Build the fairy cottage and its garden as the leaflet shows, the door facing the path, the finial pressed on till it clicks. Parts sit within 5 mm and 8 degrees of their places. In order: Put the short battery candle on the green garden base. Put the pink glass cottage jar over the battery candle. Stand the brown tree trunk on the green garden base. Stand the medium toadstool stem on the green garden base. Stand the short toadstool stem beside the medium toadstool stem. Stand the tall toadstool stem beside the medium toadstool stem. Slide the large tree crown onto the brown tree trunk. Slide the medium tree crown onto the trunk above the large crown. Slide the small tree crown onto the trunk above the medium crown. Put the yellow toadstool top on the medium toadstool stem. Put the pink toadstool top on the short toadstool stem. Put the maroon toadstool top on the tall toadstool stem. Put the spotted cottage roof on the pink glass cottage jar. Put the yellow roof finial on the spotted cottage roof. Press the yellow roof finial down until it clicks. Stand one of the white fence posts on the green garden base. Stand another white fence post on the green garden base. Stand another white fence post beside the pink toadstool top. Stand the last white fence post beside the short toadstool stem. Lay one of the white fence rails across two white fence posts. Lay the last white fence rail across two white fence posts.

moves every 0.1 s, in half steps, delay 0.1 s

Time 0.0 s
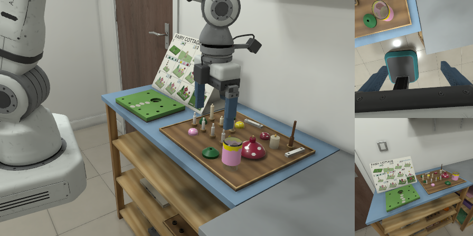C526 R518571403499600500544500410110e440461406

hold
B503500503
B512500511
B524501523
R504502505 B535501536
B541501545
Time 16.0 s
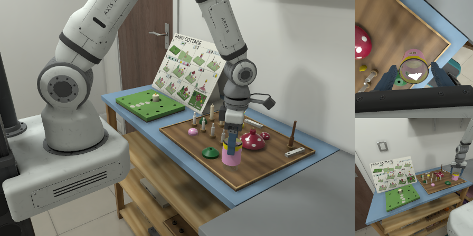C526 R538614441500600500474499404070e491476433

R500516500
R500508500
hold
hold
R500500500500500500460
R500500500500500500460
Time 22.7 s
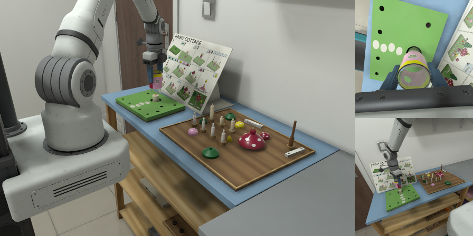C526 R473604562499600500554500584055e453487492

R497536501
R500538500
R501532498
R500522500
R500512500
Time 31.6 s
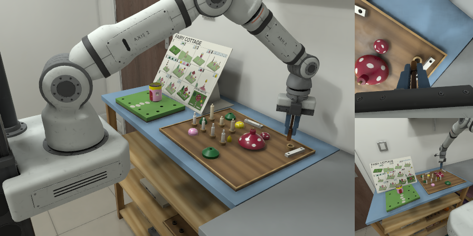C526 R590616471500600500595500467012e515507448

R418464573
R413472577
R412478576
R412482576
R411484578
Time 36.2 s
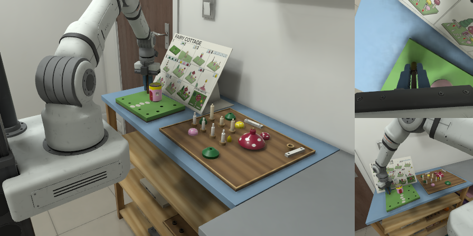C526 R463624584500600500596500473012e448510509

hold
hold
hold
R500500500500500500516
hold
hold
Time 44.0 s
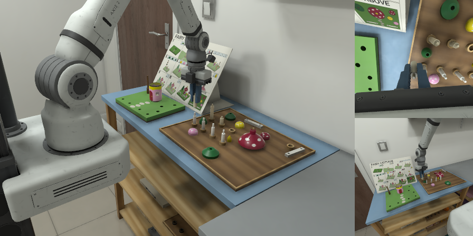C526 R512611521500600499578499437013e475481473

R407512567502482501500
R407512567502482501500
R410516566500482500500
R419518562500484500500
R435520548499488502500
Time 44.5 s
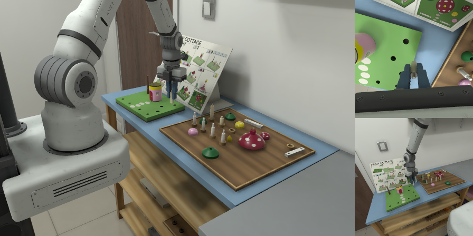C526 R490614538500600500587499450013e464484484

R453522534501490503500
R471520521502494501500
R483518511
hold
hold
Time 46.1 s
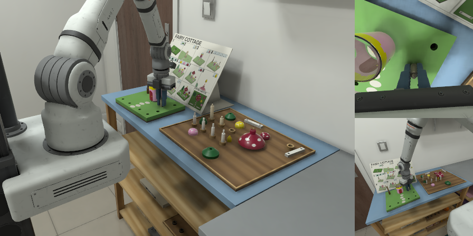C526 R481625545500600500589500455013e460492494

R500490500
R500480500
R500476500
R500480500
R500488500
hold
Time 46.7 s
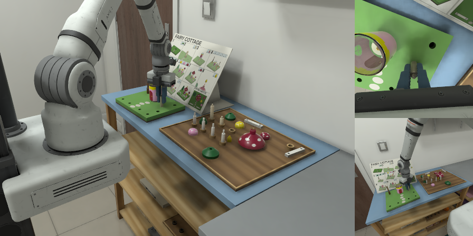C526 R481622545500600500589500455013e459489492

hold
hold
R500486500
R500470500
R500460500
R498464499
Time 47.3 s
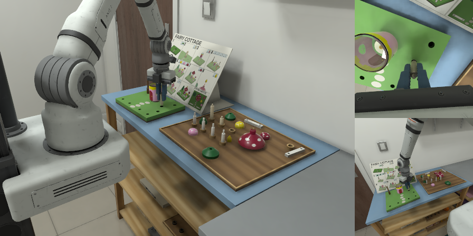C526 R481618545500600500589500455013e459487490

R500490500
R500518500
R500532500
R500524500
R498512499
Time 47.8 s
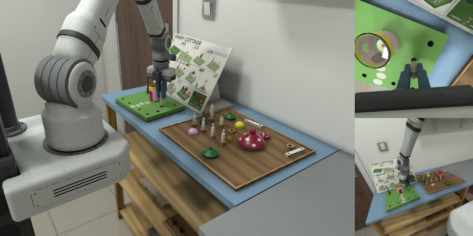C526 R481618545500600500589500455013e459487490

hold
hold
hold
R500508500
R500518500
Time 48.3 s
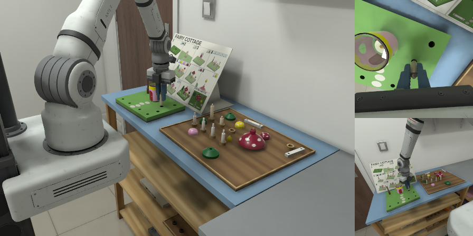C526 R480619545500600500589500455013e459488491

R500524500
R500522500
R500520500
R500518500
R500512500
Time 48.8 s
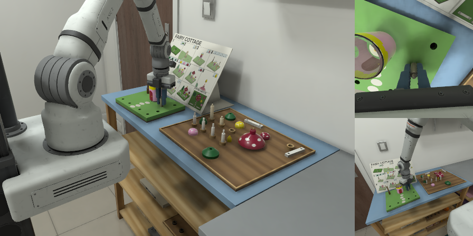C526 R480625545500600500589500455013e460491493

hold
hold
R500502500500500500515
hold
hold
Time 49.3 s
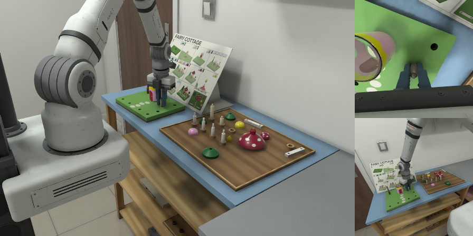C526 R480626545500600500589500455019e460492494

hold
hold
hold
R500482500
R500464500
R504446497
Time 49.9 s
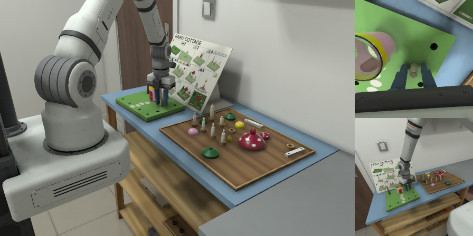C526 R481624545500600500589500455028e460491493

R514442491498502499500
R540446475498506499500
R564458459500510500500
R586470445499514502500
R595476441500516500500
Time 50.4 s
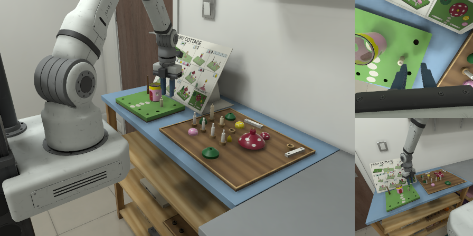C526 R489612539500600500587500451028e461484485

R599480438500518500500
R598484436500518500500
R598488436500516500500
R599492438498516499500
R599496438499516497500
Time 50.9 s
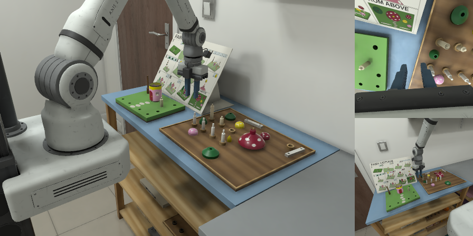C526 R514607524499600500579501439028e473481475

R599502438499516497500
R591512441500516500500
R580522449500514500500
R558534462498510499500
R537538476499506497500
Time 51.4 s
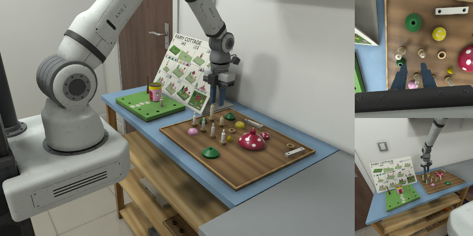C526 R536610510499600500570501429028e485485468

R519534489
R509526496
hold
hold
hold
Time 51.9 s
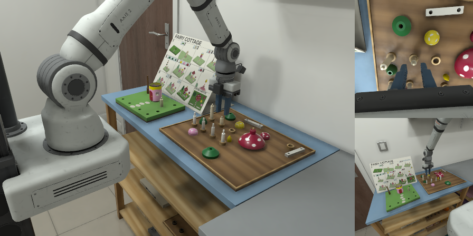C526 R540617507500600500569500428028e490489469

R500500500
hold
R500508500
R500522500
R500536500
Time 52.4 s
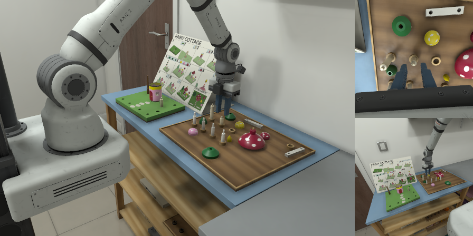C526 R540618507500600500569500428028e491490469

R500540500
R500534500
R500526500
R498516499
hold
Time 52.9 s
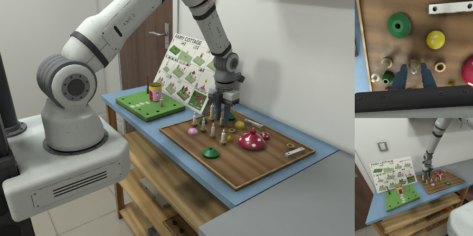C526 R540626507500600500569500428028e494495471

hold
R500500500
hold
R500500500500500500472
hold
hold
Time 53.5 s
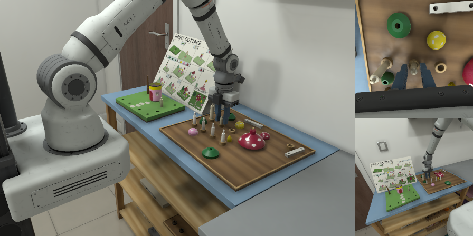C526 R540626507500600500569500428021e494495471

hold
hold
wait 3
R500480500
R497460501
R488442505
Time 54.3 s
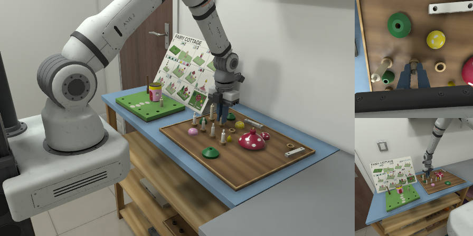C526 R540624507500600500569500428012e494494471

R472438510499496502500
R449444521499492502500
R425456529500488500500
R404474538500486500500
R393488542500484500500
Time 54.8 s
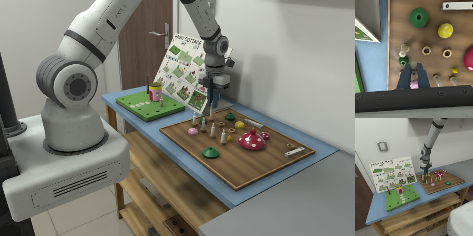C526 R528611512501600500573499432012e484485469

R386502543499482502500
R386508543502482501500
R385512544502482501500
R388514544502484501500
R390518545499484502500
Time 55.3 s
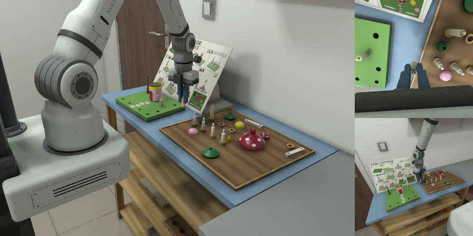C526 R500612523501600500583499444012e469480475

R396522541499484502500
R414524532499486502500
R436524524502490501500
R463520515502494501500
R480518508
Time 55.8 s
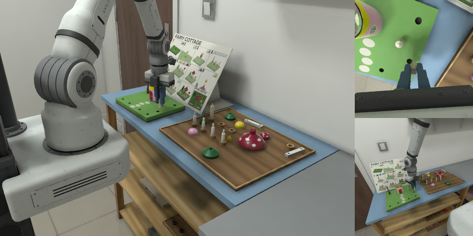C526 R479618531500600500588500453012e459481483

R492512503
hold
R500500500
hold
hold
R500508500
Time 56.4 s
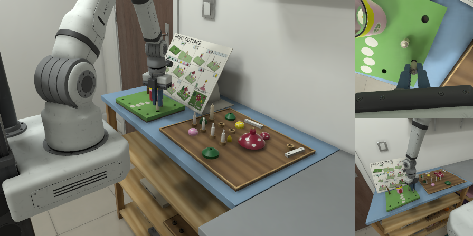C526 R477620532500600500589500454012e458483486

R500518500
R500522500
R500522500
R500520500
R500518500
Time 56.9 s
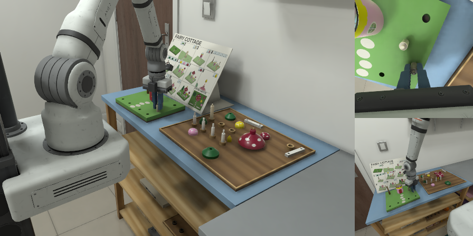C526 R477624532500600500589500454012e459485488

R500512500
hold
hold
R500502500500500500516
hold
hold
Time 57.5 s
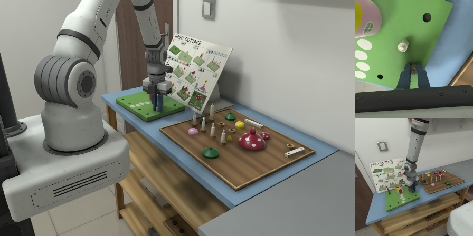C526 R477626532500600500589500454012e459487489

hold
R500498500
hold
hold
hold
R500482500
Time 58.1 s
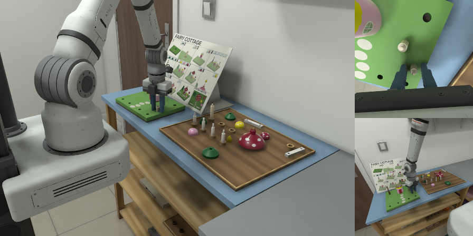C526 R477626532500600500589500454028e459487489

R503464499
R515450497500502500500
R533448492500504500500
R564452485500508500500
R589456480500510500500
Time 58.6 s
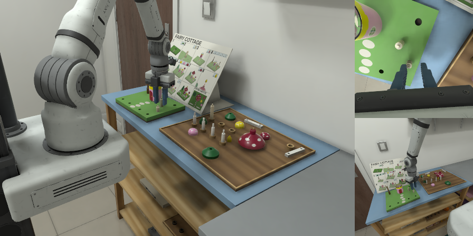C526 R482617531500600500588500452028e459482484

R607466476500512500500
R611470476500512500500
R612476474498514499500
R612478474498514499500
R612484474498514499500
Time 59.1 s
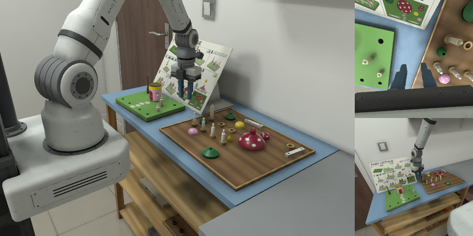C526 R508609525500600500582500443028e470480476

R607490476500512500500
R587498479500510500500
R564504485500508500500
R538510492
R522512496499502497500
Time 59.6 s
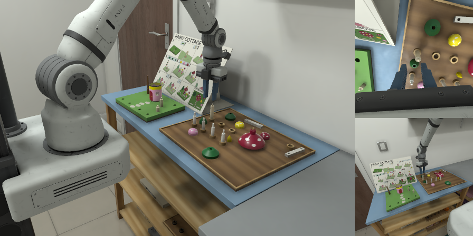C526 R530608520499600500577501436028e481485472

R510510498
hold
hold
hold
R500514500
R500530500
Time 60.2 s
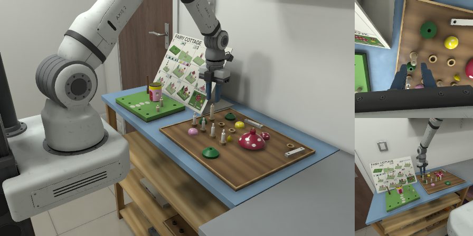C526 R532609520500600500576500435028e483487473

R500550500
R500556500
R500552500
R500538500
R500526500
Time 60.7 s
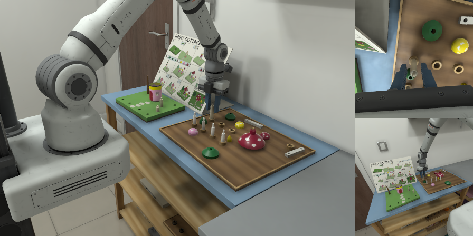C526 R532621520500600499576500435028e487493476

R498518499
R500510500
hold
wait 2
R500500500500502500472
hold
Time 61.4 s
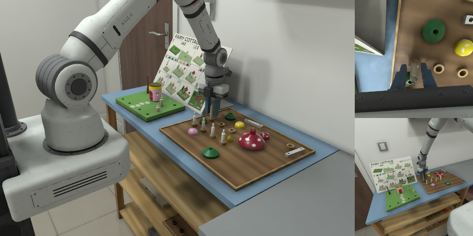C526 R532625520500600500576500435028e488495478

hold
hold
hold
hold
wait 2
R498482499
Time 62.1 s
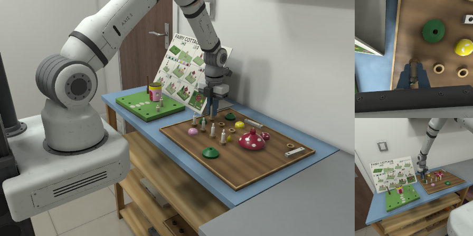C526 R532625520500600500576500435013e488495478

R495466502
R481454515500496500500
R459456531500494500500
R436466550500492500500
R418476564500490500500
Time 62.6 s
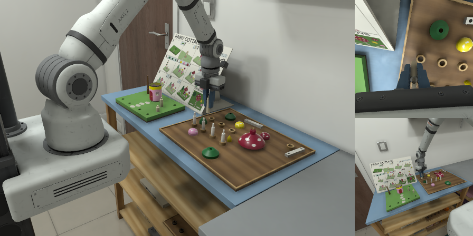C526 R527616524501600500577499437013e484490477

R408486570499488502500
R406494573501488503500
R410500571502490501500
R414506566502490501500
R430510554500492500500
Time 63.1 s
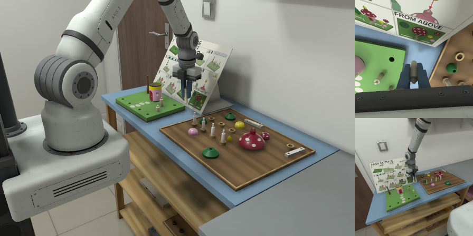C526 R505614541500600500583500444013e471489485

R449514539499494502500
R470518523502496501500
R485518512502498501500
hold
R499502502
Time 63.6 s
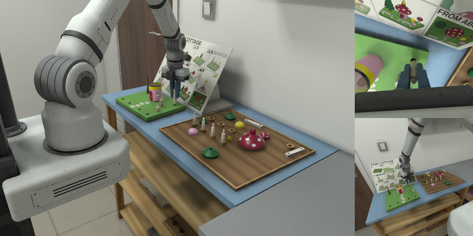C526 R495618549500600500585500448013e466492491

hold
hold
R500510500
R499518502
R499524502
R500522500
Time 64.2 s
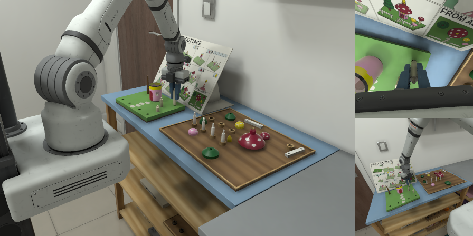C526 R495621549500600500585500448013e466494492

R500522500
R500530500
hold
hold
hold
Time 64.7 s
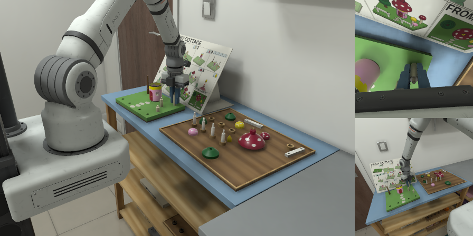C526 R495624549500600500585500448013e467496494

R500500500500500500515
hold
hold
hold
hold
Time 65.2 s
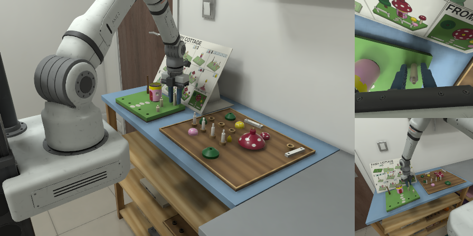C526 R495624549500600500585500448028e467496494

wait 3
R500482500500500500540
R500462500500500500540
R501438498500500500540
R502428492500500500537
R509434473500504500500
R516450447500510500500
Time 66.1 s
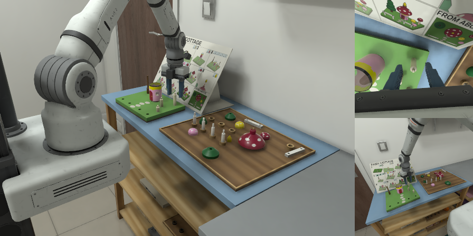C526 R495614549500600500585500448051e465490489

R526470419500514500500
R534486398500518500500
R538500387499520502500
R539508385497520501500
R538514387498520499500
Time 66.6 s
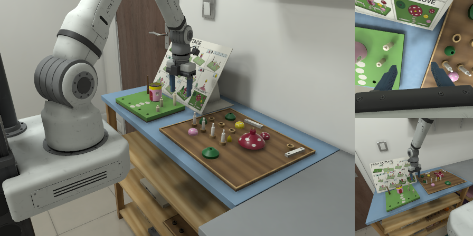C526 R502607529500600500578501438070e467479476

R538516387498520499500
R536516386500520500500
R538516387500520500500
R536516386498520499500
R538518387498520499500
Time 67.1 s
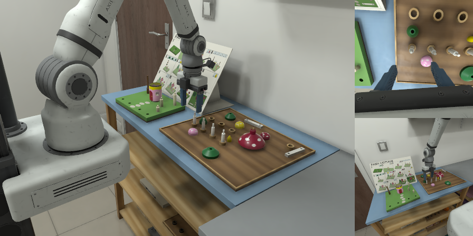C526 R511611500499600501566501425070e474475464

R538518387498520499500
R538520387500522500500
R537522389498520499500
R535526397498518499500
R529526416498514499500
